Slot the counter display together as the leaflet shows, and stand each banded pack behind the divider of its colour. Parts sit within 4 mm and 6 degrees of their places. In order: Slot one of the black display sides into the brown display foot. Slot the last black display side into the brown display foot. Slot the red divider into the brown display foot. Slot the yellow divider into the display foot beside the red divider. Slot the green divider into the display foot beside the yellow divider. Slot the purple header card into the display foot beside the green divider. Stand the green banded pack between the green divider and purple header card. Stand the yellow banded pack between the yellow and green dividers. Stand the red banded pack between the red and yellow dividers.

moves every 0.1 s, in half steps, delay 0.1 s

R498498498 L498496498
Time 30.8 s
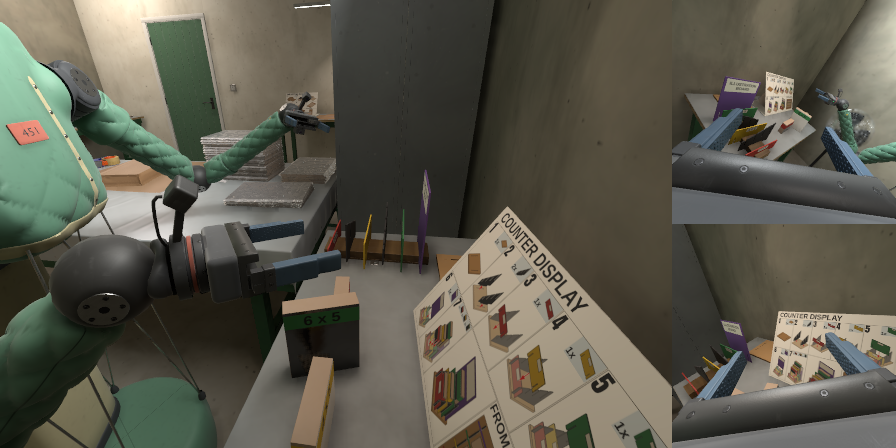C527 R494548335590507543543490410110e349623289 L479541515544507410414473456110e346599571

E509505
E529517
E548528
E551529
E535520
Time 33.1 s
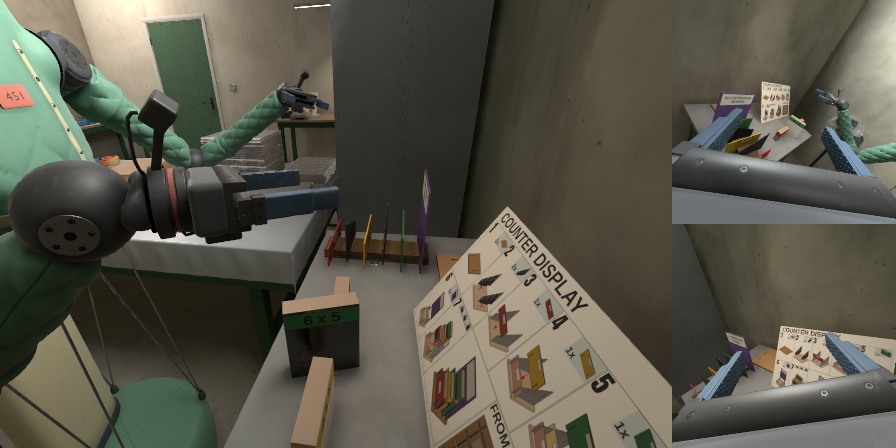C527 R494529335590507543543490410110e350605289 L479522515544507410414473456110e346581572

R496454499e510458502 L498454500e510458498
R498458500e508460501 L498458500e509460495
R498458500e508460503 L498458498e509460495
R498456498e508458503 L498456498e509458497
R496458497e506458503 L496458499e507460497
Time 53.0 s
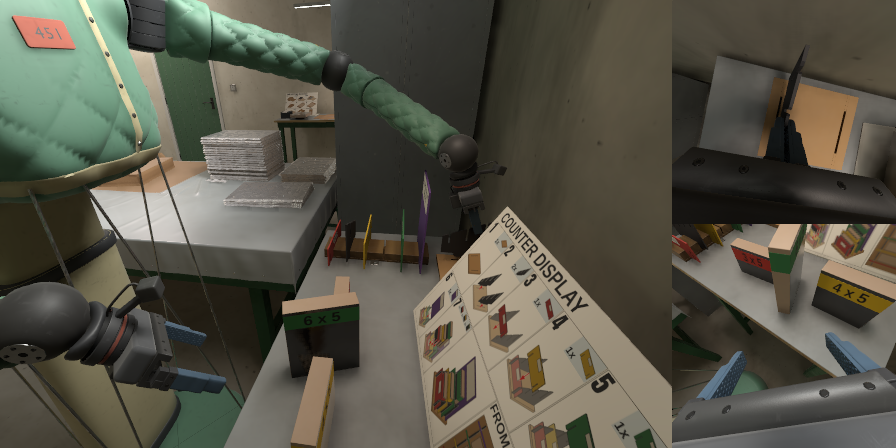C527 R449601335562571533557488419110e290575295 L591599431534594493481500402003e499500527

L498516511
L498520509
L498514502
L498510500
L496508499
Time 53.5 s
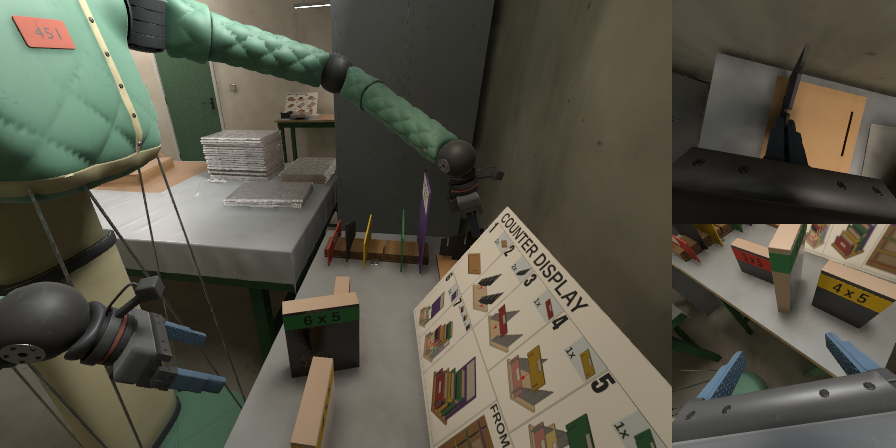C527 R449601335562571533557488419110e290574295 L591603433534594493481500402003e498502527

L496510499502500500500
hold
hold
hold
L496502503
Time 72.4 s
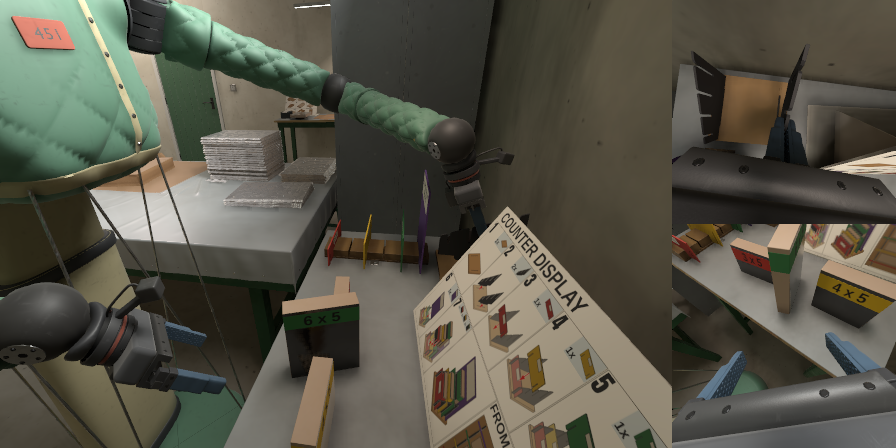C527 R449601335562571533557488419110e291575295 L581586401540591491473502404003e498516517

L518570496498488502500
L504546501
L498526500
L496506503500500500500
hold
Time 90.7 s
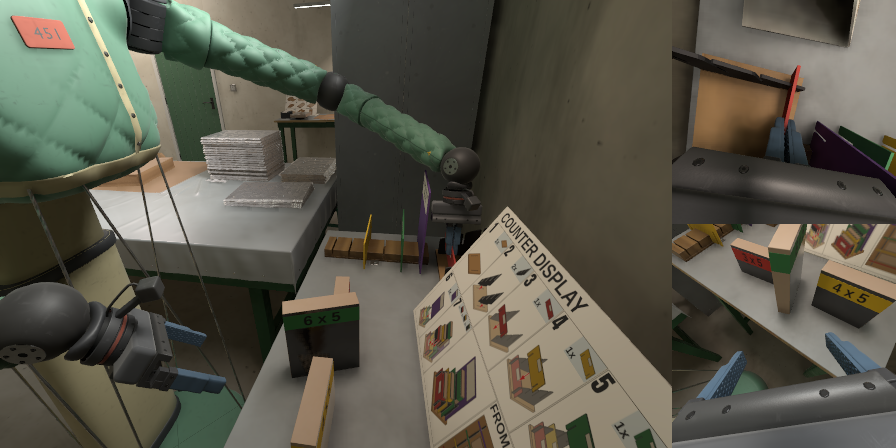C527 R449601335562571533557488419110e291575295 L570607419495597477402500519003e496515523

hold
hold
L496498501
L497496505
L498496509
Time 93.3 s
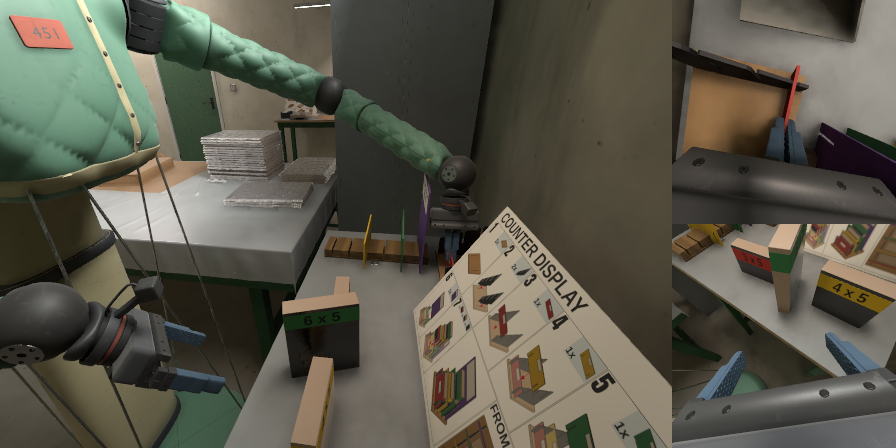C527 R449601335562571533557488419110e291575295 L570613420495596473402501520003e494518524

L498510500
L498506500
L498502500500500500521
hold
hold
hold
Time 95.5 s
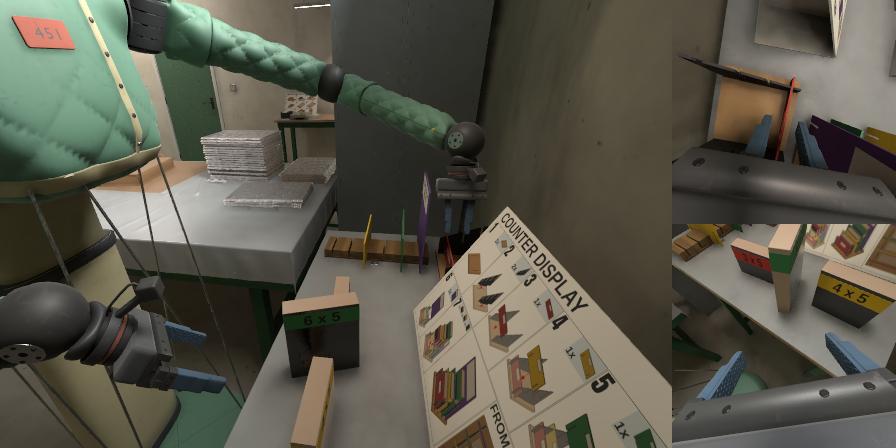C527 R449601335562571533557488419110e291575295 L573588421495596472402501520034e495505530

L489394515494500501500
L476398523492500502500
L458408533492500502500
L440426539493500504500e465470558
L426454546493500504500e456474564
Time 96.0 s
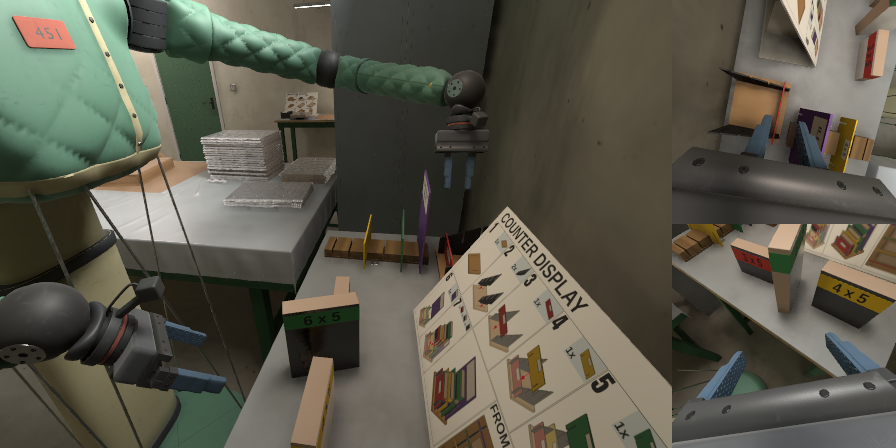C527 R449601335562571533557488419110e290575295 L569564426494595468402501520034e491498540

L414478550493500504500e444486568
L410506549492500502500
L413526546492500502500
L417544543493500504500
L420556541493500504500
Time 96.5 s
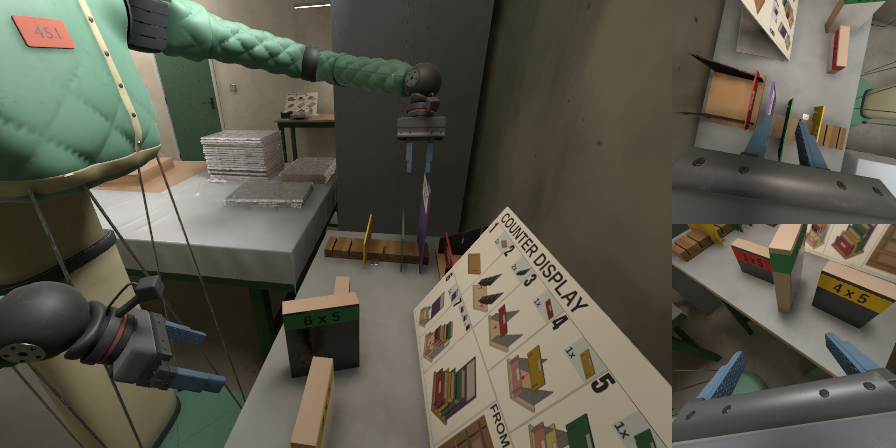C527 R449601335562571533557488419110e291574295 L548560439493592461402501519034e475494559

L429564535494500501500
L433570532494500501500
L437578531495500503500
L446580527495500503500e471512518
L453580522
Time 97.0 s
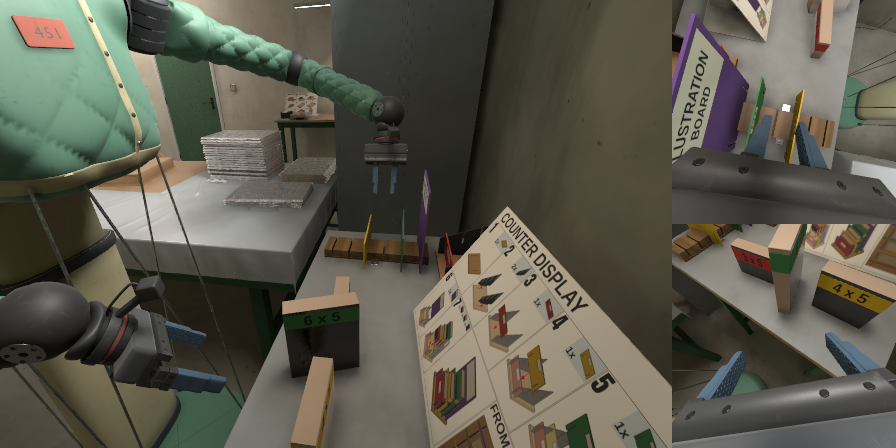C527 R449601335562571533557488419110e291575295 L529579449491589456402500519034e460497570

L462574516
L473560509
L484540503
L492520500
hold
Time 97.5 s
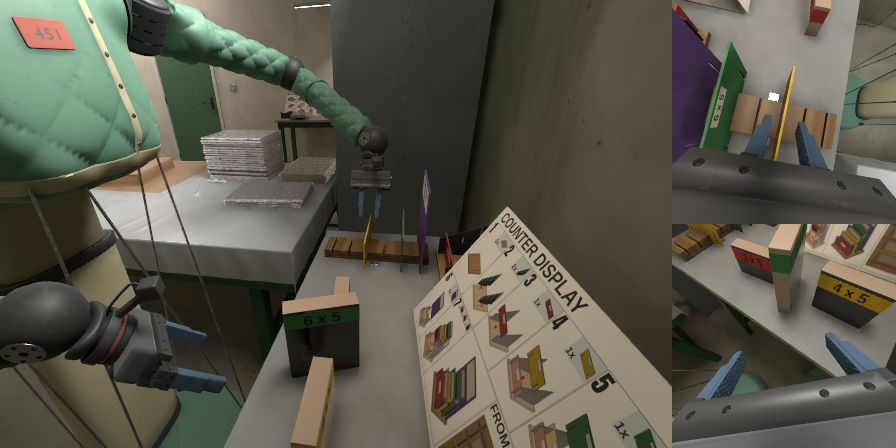C527 R449601335562571533557488419110e291575295 L520598453490589455402499519034e456501571

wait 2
L498496498
L497498496
L496508491
L495522485
L494530483
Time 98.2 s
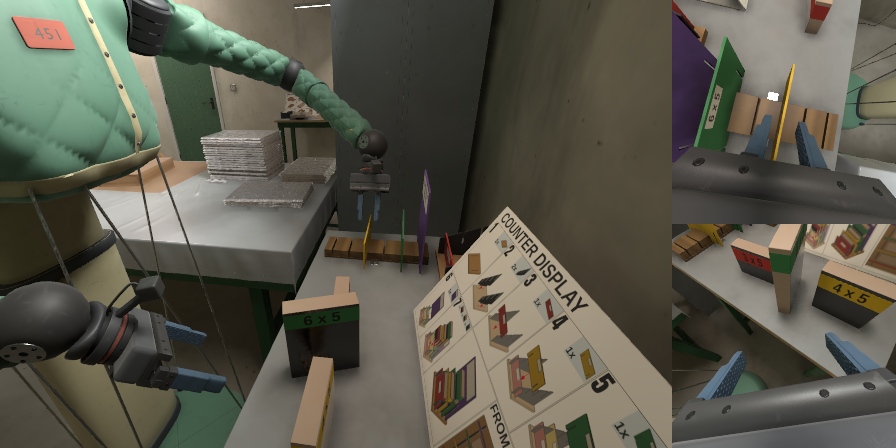C527 R449601335562571533557488419110e291575295 L520599452491589455402499519034e456502571

L494532481
L494528483
L495522485500500498500
L496510491
hold
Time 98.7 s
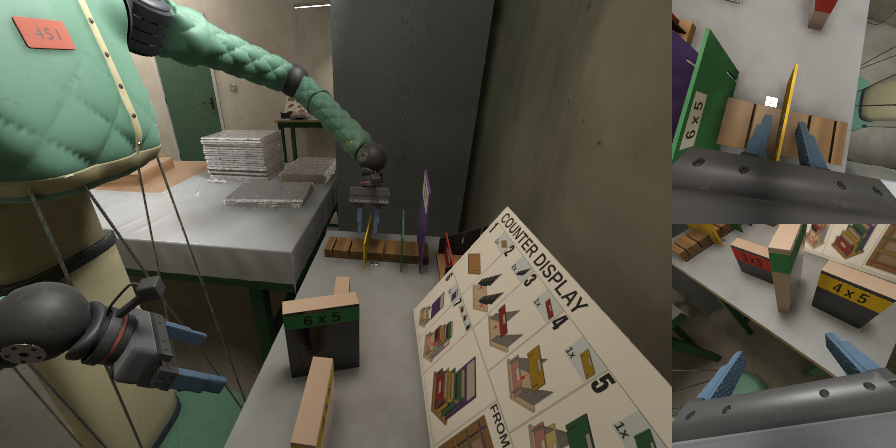C527 R449601335562571533557488419110e291575295 L519607448491589454402500519034e459507568

hold
L498498500500500500466
hold
hold
hold
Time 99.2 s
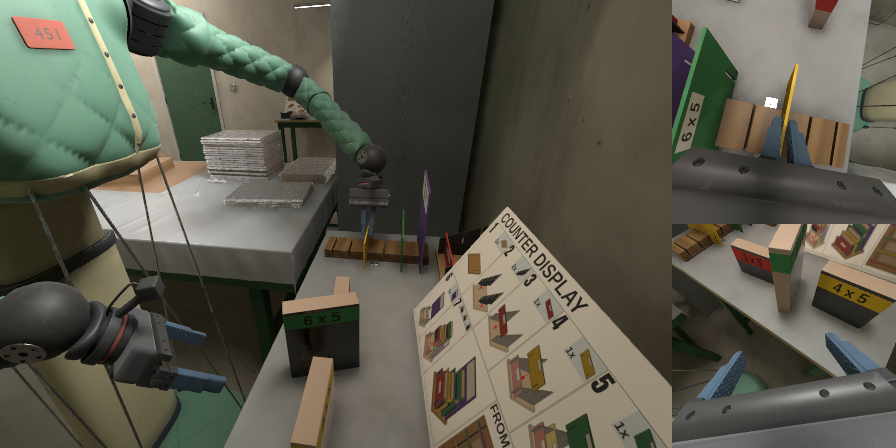C527 R449601335562571533557488419110e291575295 L519608448491588454402500519003e459507567

hold
hold
L498478498
L498458498
L502446498e503476505
L507438494
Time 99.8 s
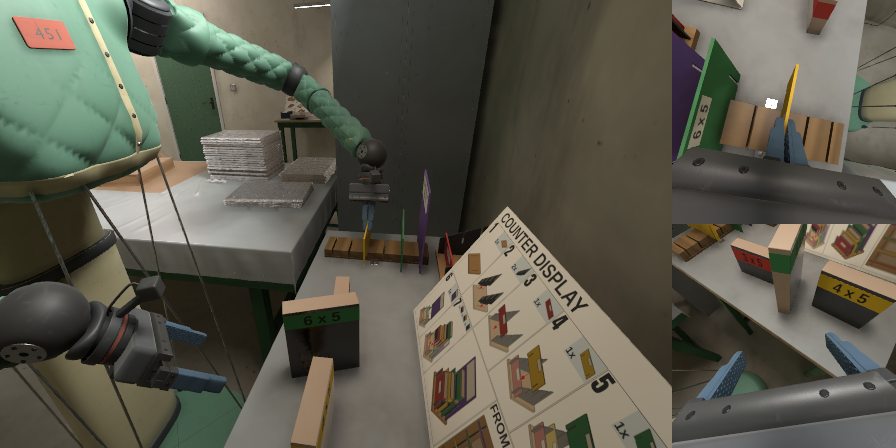C527 R449601335562571533557488419110e291575295 L520601448491589454402500519003e459504569

L518422490
L528408486
L536400485
L539398482
L541398480
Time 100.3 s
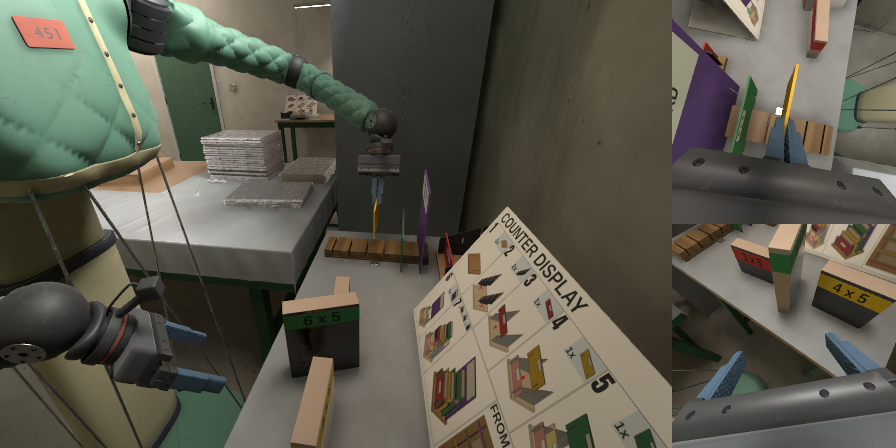C527 R449601335562571533557488419110e291575295 L527581445491589454402500519003e460499569

L542400477e531476483
L546404476e536476478
L552406473e541482471
L559412468e548488464
L564424463e552494457
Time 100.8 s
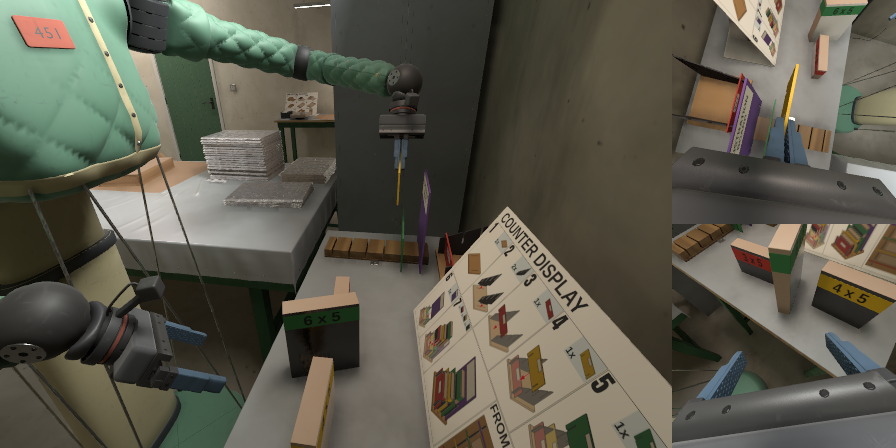C527 R449601335562571533557488419110e291575295 L540555439491588454402500519003e468492565

L573444459e559498447
L581466455e565504436
L583504455e563514430
L581532455
L572558461
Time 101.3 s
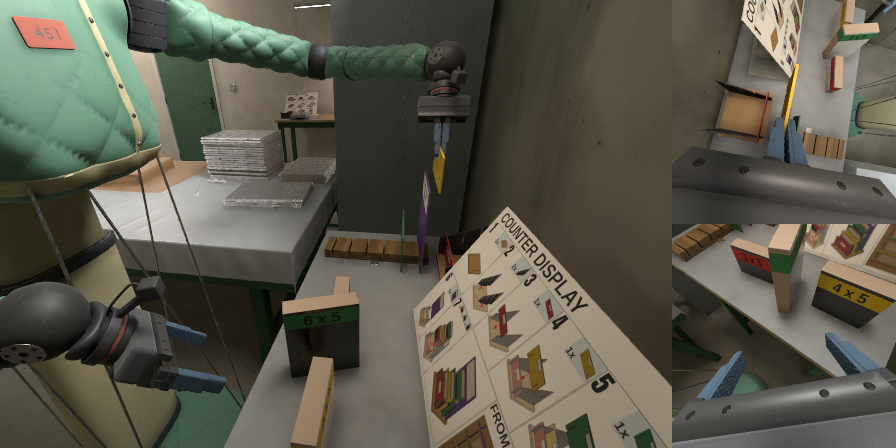C527 R449601335562571533557488419110e291575295 L562548428490588454402499520003e483492551

L561574469
L552586475
L545592479
L536590485
L528588486
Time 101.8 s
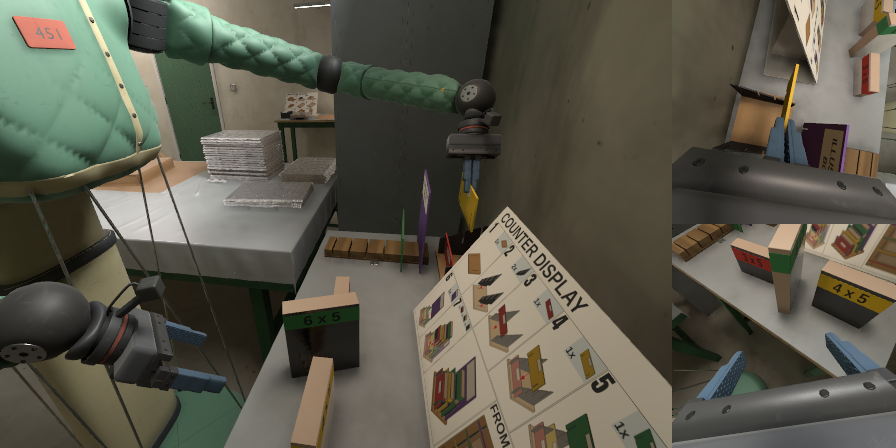C527 R449601335562571533557488419110e290575296 L578572420490588454402499519003e494505533

L516568491500500498500
L505548497
L500520500
hold
hold
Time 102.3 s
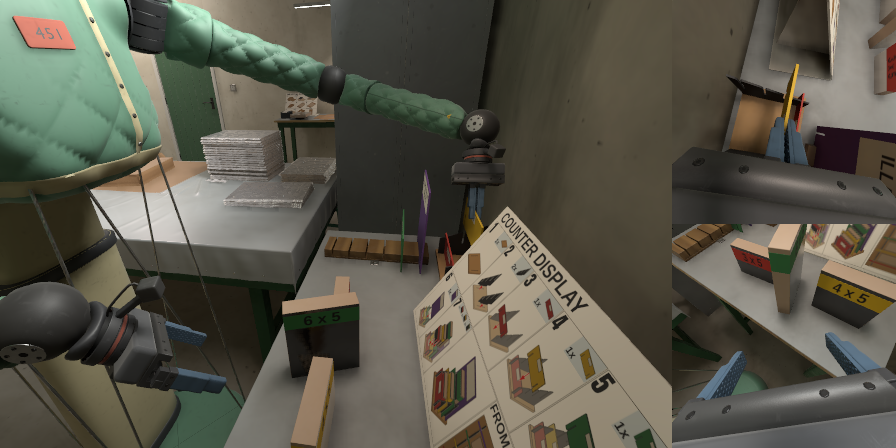C527 R449601335562571533557488419110e290575295 L581583419491588454402500520003e494510529

hold
L498498498
hold
hold
hold
hold
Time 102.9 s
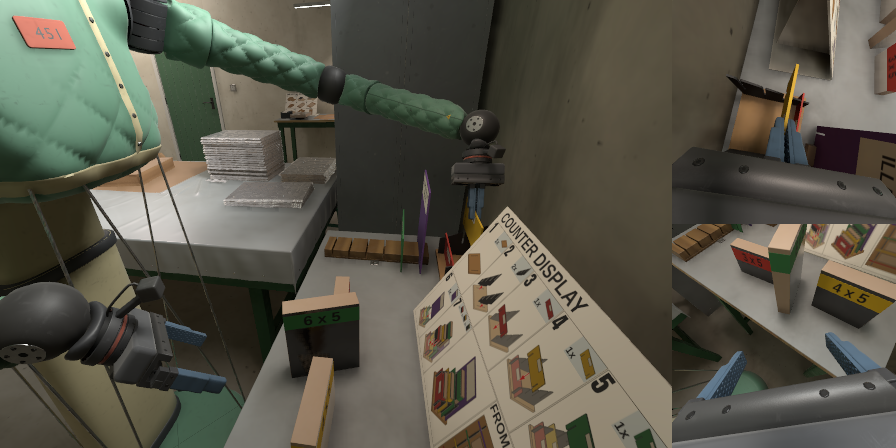C527 R449601335562571533557488419110e291575295 L581584419491588454402500519003e494510528

L498508498
L499520496
L499526496
L497526496e507510482
L498530498
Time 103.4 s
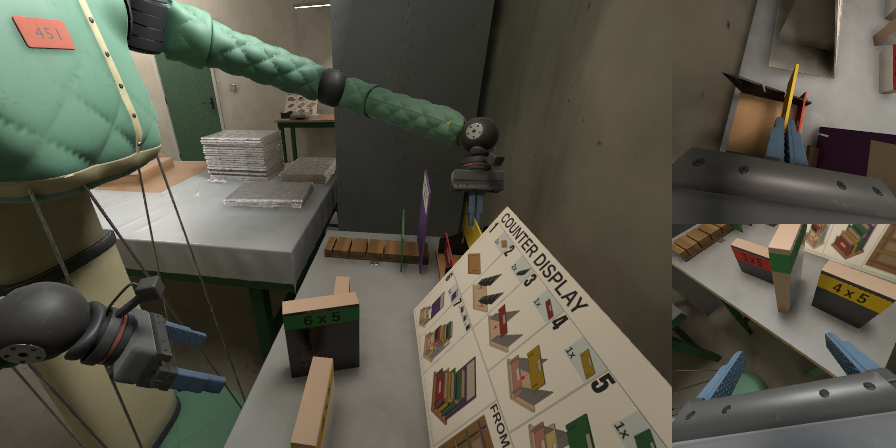C527 R449601335562571533557488419110e291575295 L581589419491588454402500519003e495512527

L498534500
L496536501
L498530500
L498526500
L498522500
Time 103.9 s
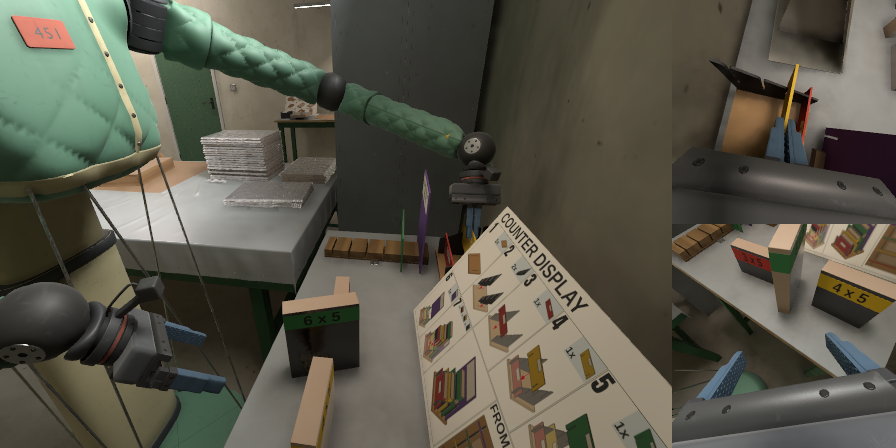C527 R449601335562571533557488419110e291575295 L581597419491588454402500520003e494515525

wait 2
L498496498
hold
L496498499
L498502500
L498510500
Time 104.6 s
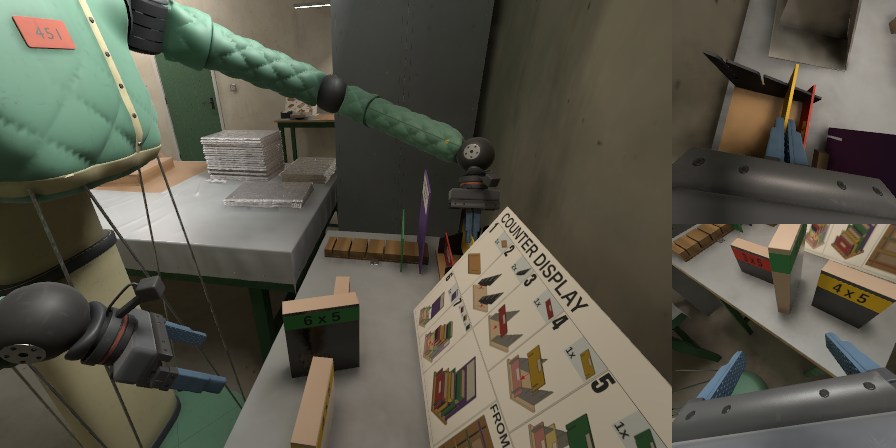C527 R449601335562571533557488419110e290575295 L581600419491588454402500519003e494517524

L498518500
L498526500
L498526498
L496520499
L496518501
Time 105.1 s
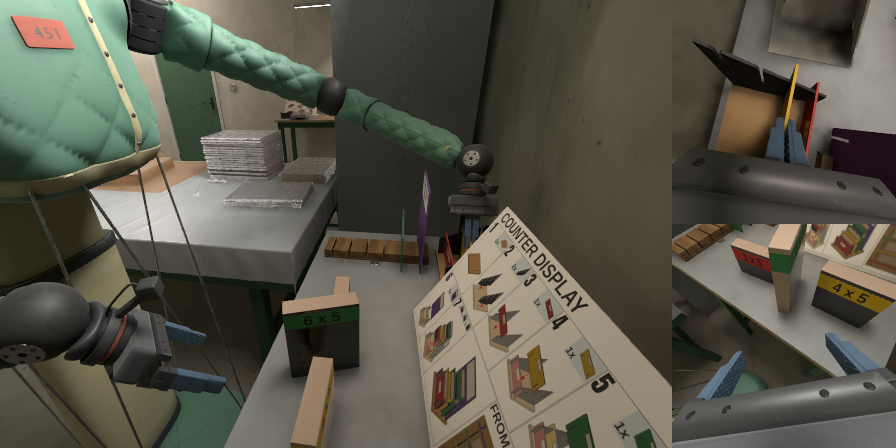C527 R449601335562571533557488419110e291575295 L581604419491589454402500520003e494519523

L496514501500500500521
hold
hold
hold
hold
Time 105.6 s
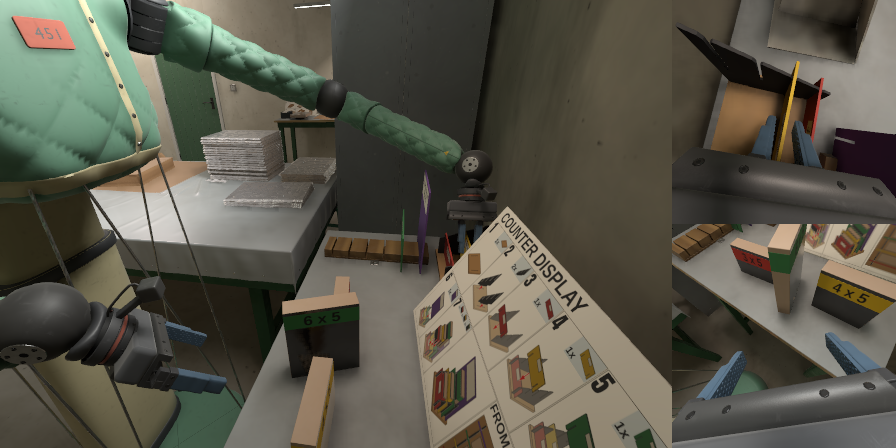C527 R449601335562571533557488419110e291575295 L581608419491589455402500520024e494520522

hold
L498496498
hold
hold
hold
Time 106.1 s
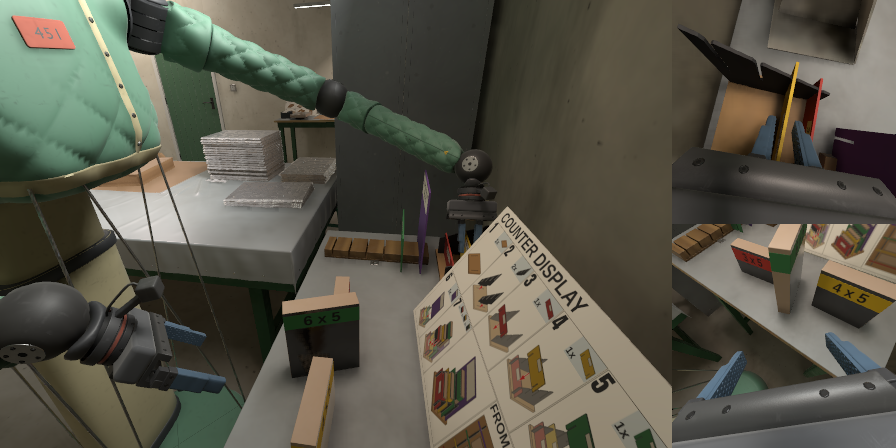C527 R449601335562571533557488419110e290575295 L581607419491589455402500520024e494520522

hold
L498482500
L498466500
L498454498
L496452501500500500476
L499464516
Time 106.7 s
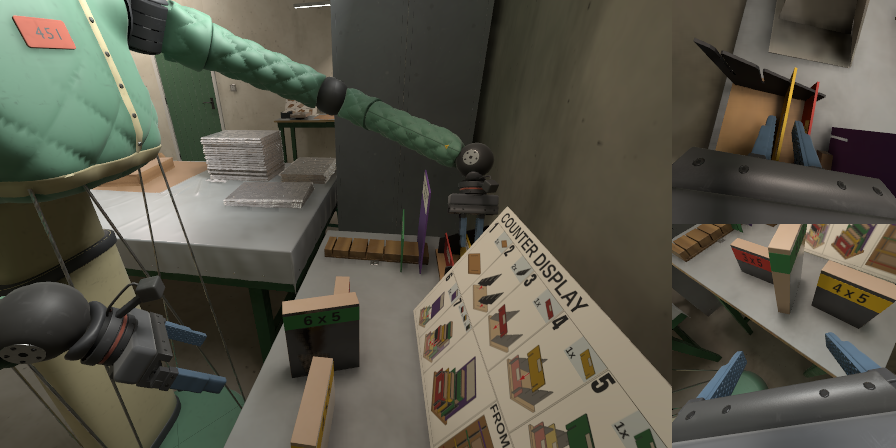C527 R449601335562571533557488419110e290575295 L581602419491589455402500519024e494518524

L500478533
L504488550
L503496556
L501508545
L499516525
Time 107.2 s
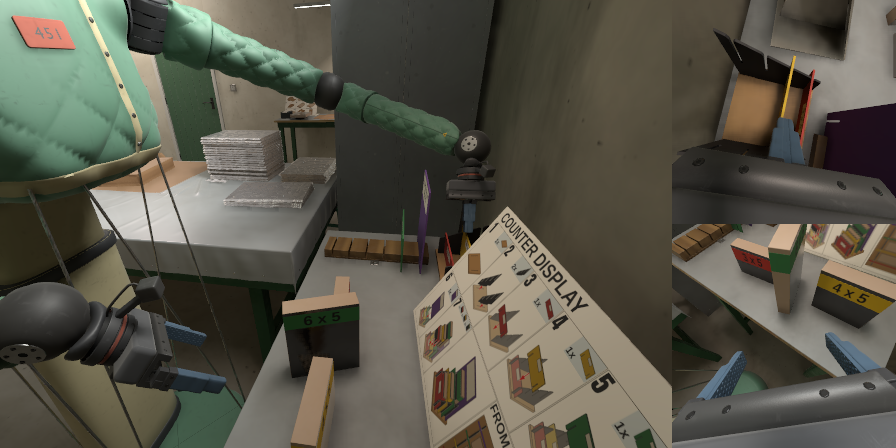C527 R449601335562571533557488419110e290575295 L582597430491589454402500519000e491515531

L498520509
L498520500
L498512498
L498512500
L498512498
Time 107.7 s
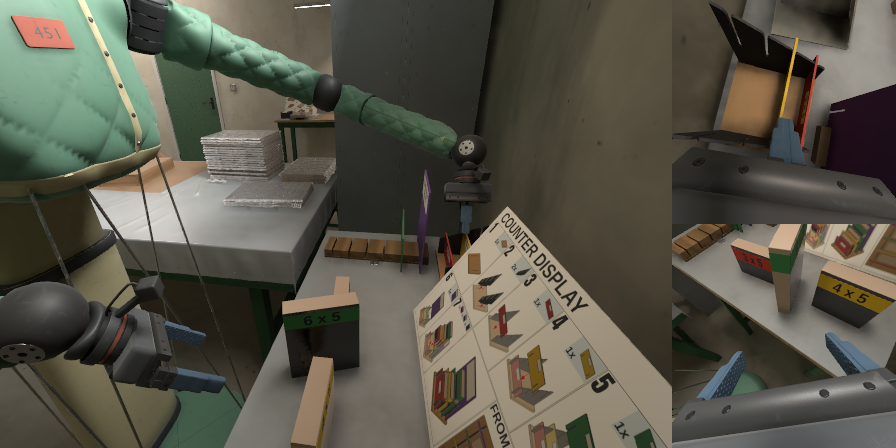C527 R449601335562571533557488419110e291575295 L583601433491588454402500519000e490516530

L497512496
hold
L498512500
hold
L497510496
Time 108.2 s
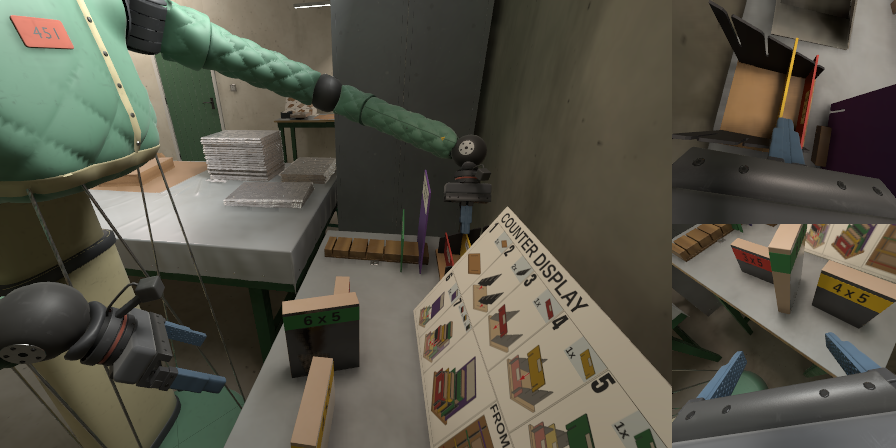C527 R449601335562571533557488419110e291575295 L583601433491588454402500519000e491516530

L497504496
L497498496
L497496496
hold
hold
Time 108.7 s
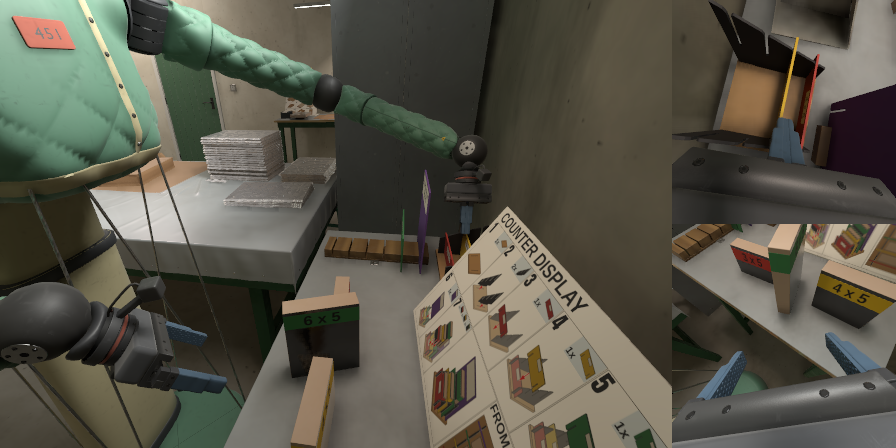C527 R449601335562571533557488419110e291575295 L583601433491589455402500519000e491516530

hold
L495478497
L496458499e507480503
L498442500
L498446498
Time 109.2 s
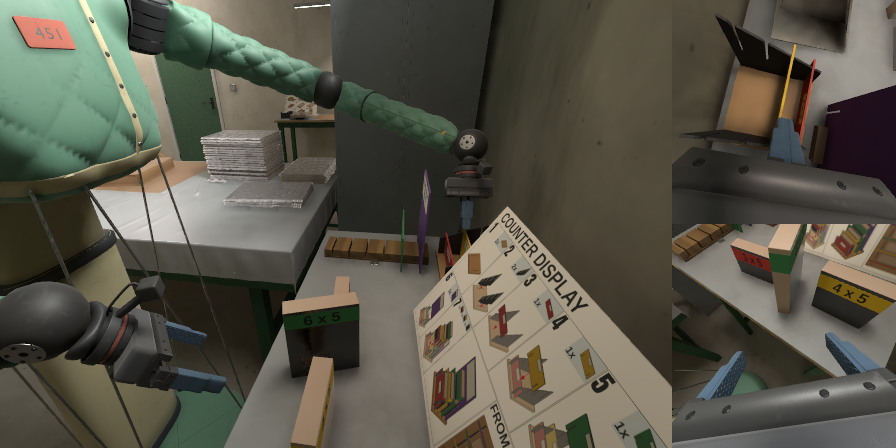C527 R449601335562571533557488419110e291575295 L583596432491589455402500519000e491514532

L500482500
L498524498
L498544498
L500542498
L498532498
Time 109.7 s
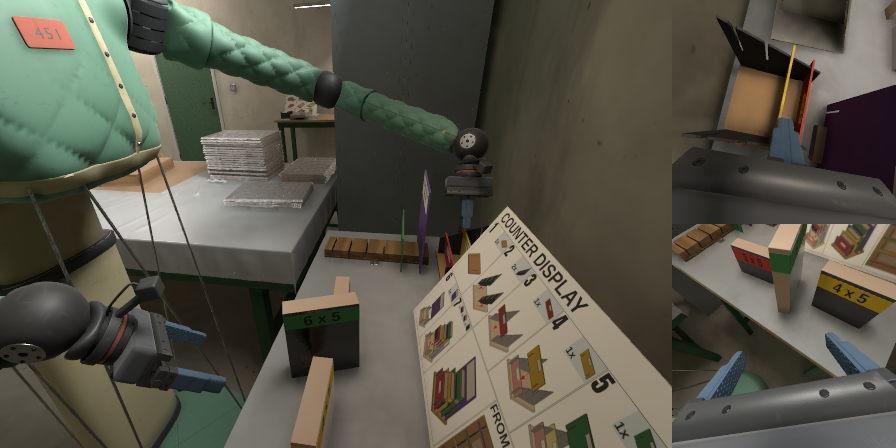C527 R449601335562571533557488419110e291575295 L583598433491589455402500519000e491514532

L496522499
L496510501
L498508500
L498510498
L497510496
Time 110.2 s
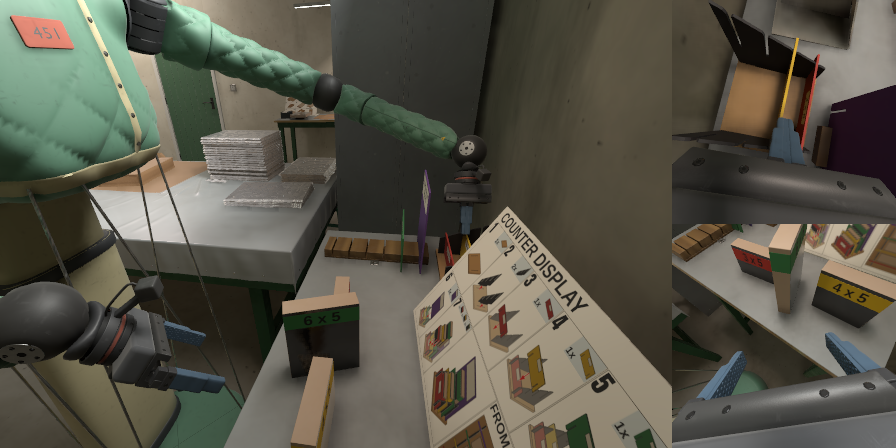C527 R448601335562571533557488419110e291575295 L583601433491588454402500519000e491516530

L498510498
L496510501
hold
L496508499
L498502498
L498496498
hold
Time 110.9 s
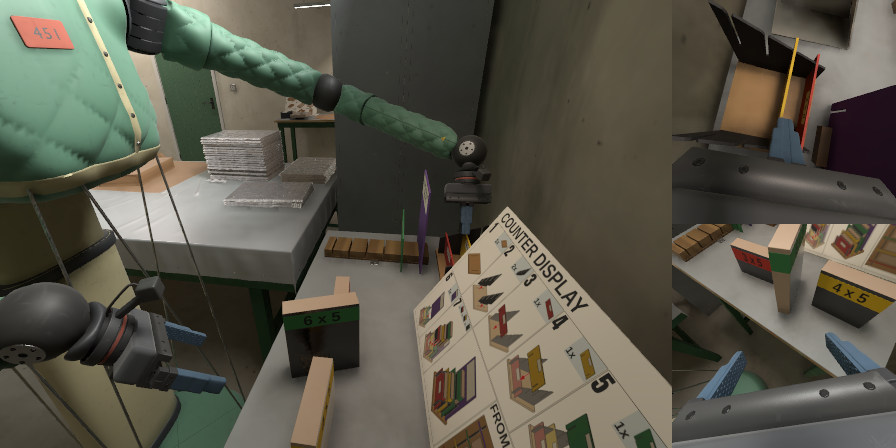C527 R449601335562571533557488419110e291575295 L583601433491588454402500519000e491516530

hold
hold
L496472499
L496448499
L494432499
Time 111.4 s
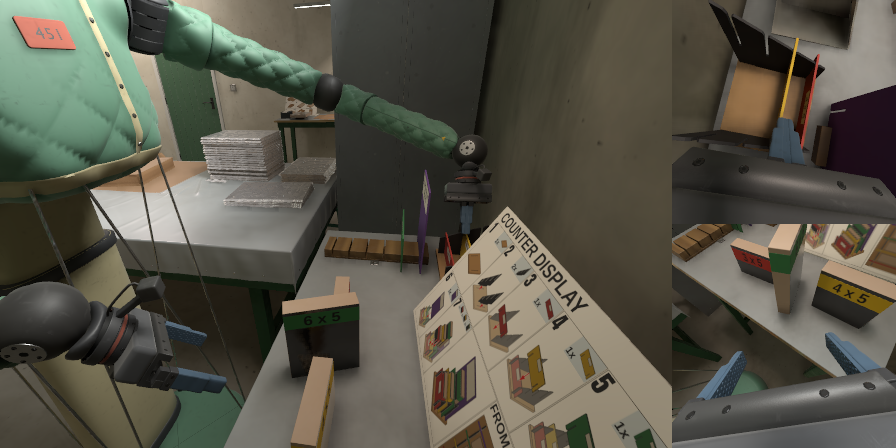C527 R449601335562571533557488419110e291575295 L583598433491589454402500519000e491514532

L487426498
L475414499
L459408498500500500534e492460532
L449404500498500500500e486458540
L439402500
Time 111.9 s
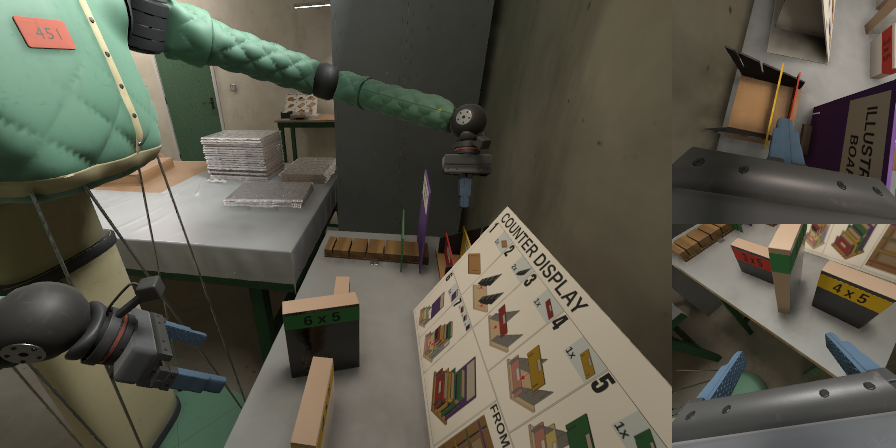C527 R449601335562571533557488419110e290575295 L578579433491589455402500519000e489506539

L429408500496500501500
L421418504496500501500
L416436511496500499500
L416458517496500499500
L417490531494500501500
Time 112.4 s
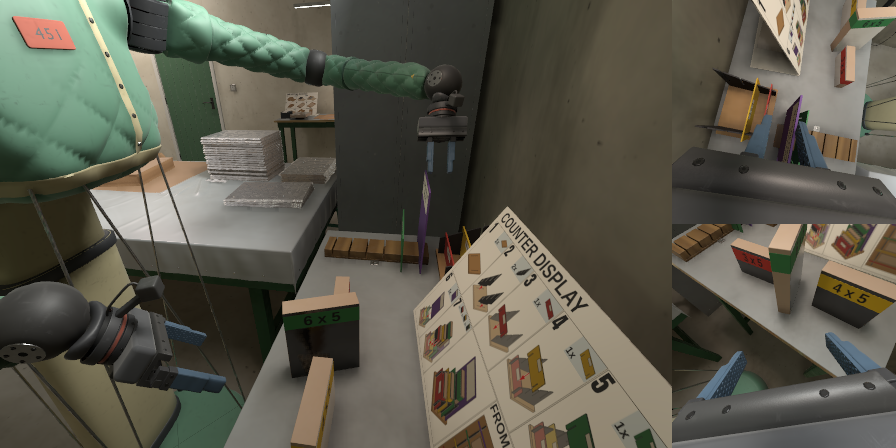C527 R449601335562571533557488419110e291575295 L560557434492587452402502519034e479497554

L427522541e448496547
L445554550496502501500e451502540
L462574555496502499500e457510531
L476590554494500501500
L489592545
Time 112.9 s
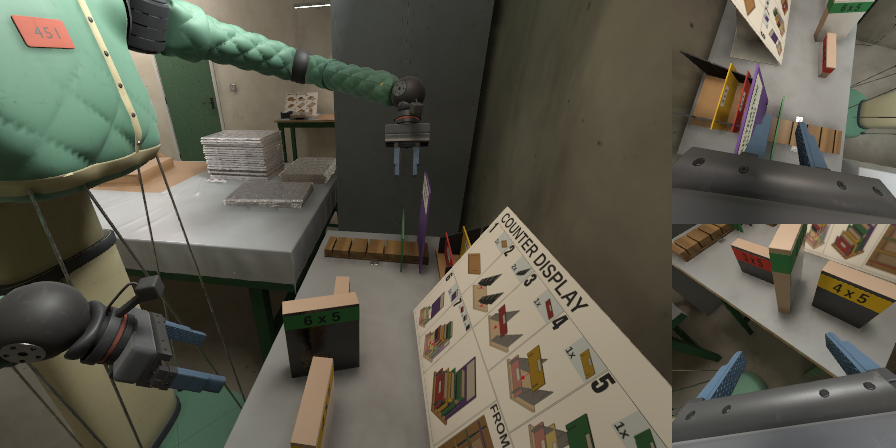C527 R449601335562571533557488419110e291575295 L543566446492585449402503519034e465495567

L495592526498500498500
L497588507
L496566491
L495542485
L496518489
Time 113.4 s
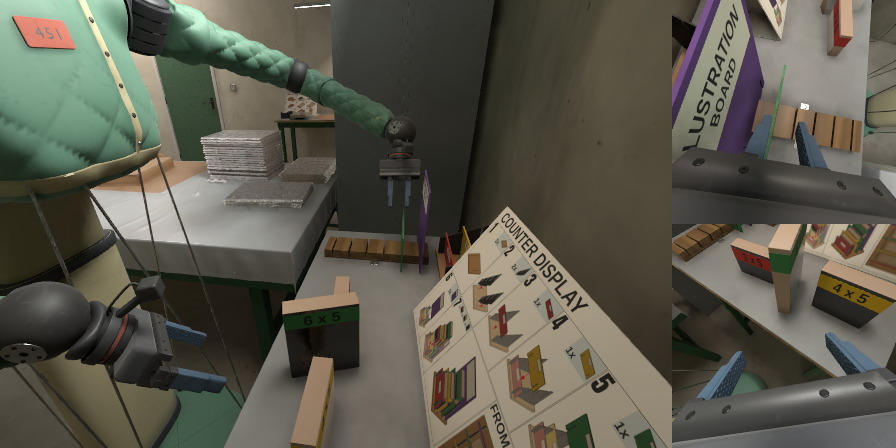C527 R449601335562571533557488419110e291575295 L542590452492584446402503519034e462503567

L497502495
hold
hold
hold
hold
